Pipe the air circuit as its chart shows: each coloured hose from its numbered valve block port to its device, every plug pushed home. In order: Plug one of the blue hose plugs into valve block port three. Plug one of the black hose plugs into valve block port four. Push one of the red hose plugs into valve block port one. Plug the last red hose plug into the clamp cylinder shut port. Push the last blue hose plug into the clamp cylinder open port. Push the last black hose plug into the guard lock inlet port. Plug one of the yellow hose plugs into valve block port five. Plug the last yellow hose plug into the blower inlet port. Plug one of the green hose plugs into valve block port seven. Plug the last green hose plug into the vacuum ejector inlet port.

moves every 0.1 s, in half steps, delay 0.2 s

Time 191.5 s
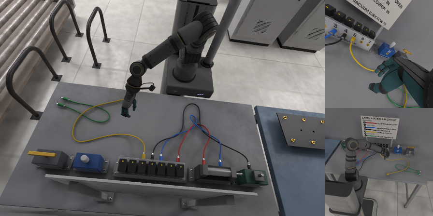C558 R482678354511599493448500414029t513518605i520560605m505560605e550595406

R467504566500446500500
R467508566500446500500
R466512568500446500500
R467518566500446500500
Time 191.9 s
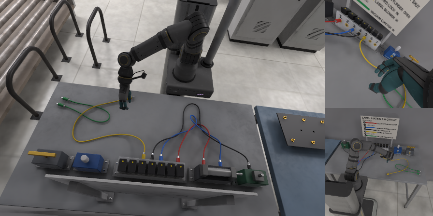C558 R476678364512599497476500403029t513518605i520560605m505560605e541598404

R467522566501446498500
R467524566501448498500
R470526565501448498500e429548489
R473532558500454500500e437548490
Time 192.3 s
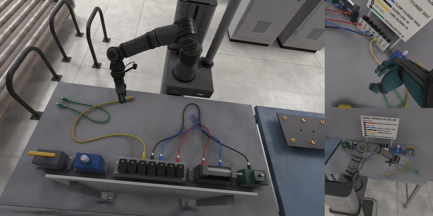C558 R471681375513599501506500400029t513518605i520560605m505560605e530603401

R478540547500462500500
R485540530500476500500
R493534517500486500500
R497524507
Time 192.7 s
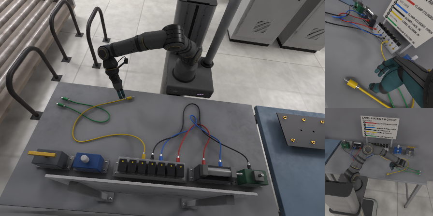C558 R467686384512599504529500404029t513518605i520560605m505560605e521610400

R499514502
hold
hold
hold
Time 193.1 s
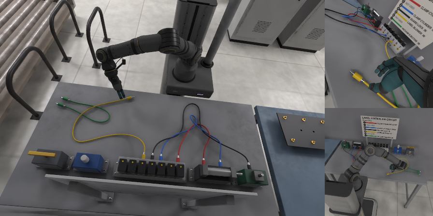C558 R466690386512599504533500406029t513518605i520560605m505560605e520612400

hold
hold
R501500498
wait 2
R508504501t500502500i500499500m500499500
R516512503499498502500t500508498i500498500m500497499
R529524508t500503500i500499500m500498500
R538534512499496502500t500504499i500499500m500498500
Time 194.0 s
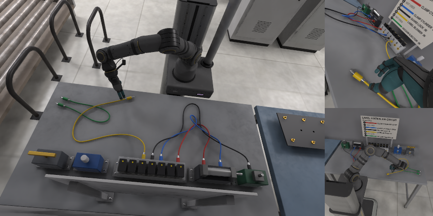C558 R467691386512599504533500406028t513519605i520560605m505559605e520612400

R540542513499496502500t501511497i499495499m500495498
R535544511499496502500t500499500i500500501m501500500
R524542506t500505499i500497499m500497499
R514538504t499494502i501500501m500502502
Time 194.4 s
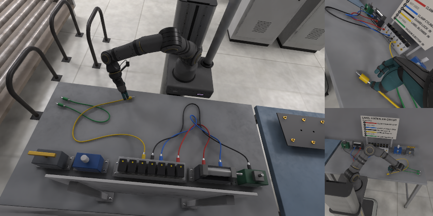C558 R472696387511599504535500406015t513528603i519556605m505555604e522610399

R506532501m500501501
R502522501
R500512500
hold
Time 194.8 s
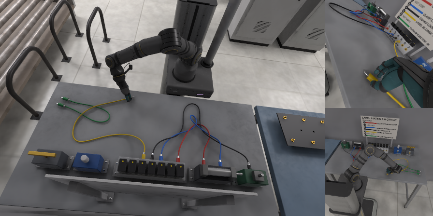C558 R475702388511599504536500407020t513524604i520556606m505556605e521612399

R501502498
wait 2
Rt500506500i500493499m500495500
hold
Rt500506500i500494500m500495500
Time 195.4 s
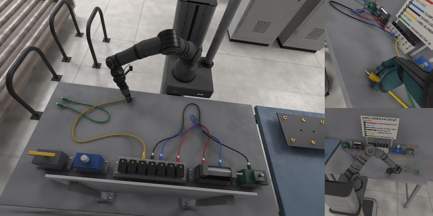C558 R475703388511599504536500407021t512523605i520556606m506556605e520612398

Rt500501500i499500500
R500502500t501508498i499497499m500497499
Rt502516494i498493497m499494497
Rt503522491i498490496m499492496
